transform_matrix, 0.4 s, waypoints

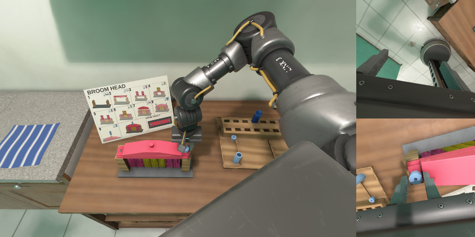R 415 -247 190, 0 0 -100, 51 86 0, 32. L 420 473 478, 0 0 -100, 0 -100 0, 110. Base. Head -30 50. Camera 117 -38 809, 56 -32 -77, -50 -87 0
right matrix: -0.862 0.507 0.000 0.415 0.507 0.862 -0.001 -0.247 0.000 -0.001 -1.000 0.190; gripper: 0.032
left matrix: 1.000 0.000 0.000 0.420 0.000 -1.000 -0.001 0.473 0.000 0.001 -1.000 0.478; gripper: 0.110
base: 0.000 0.000 0.000
head: -0.523 0.872

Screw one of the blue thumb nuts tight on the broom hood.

right matrix: -0.875 0.485 -0.001 0.415 0.485 0.875 -0.001 -0.248 0.000 -0.002 -1.000 0.189; gripper: 0.000
left matrix: 1.000 0.000 0.000 0.419 0.000 -1.000 -0.001 0.473 0.000 0.001 -1.000 0.478
base: 0.000 0.000 0.001
